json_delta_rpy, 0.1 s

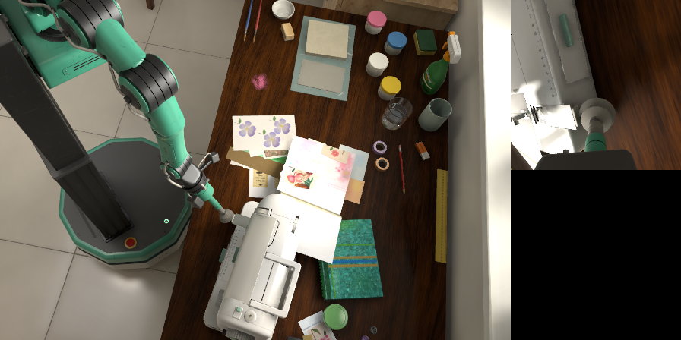R 201 -474 813, 27 -51 -82, -37 73 -58, 40. Camera -43 -806 2123, 28 29 -92, 82 -57 7

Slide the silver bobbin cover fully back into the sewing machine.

{"arm": {"position": {"x": 1.7, "y": -2.8, "z": -2.2}}}
